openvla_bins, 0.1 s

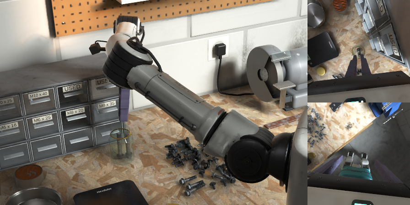R 501 18 1098, 3 89 46, 93 15 -35, 128. L -86 35 1452, -7 89 46, -13 -46 88, 15. Camera 1750, -4 -89 -46

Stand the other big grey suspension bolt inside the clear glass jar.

128 128 128 128 128 128 255 134 120 124 128 128 128 110
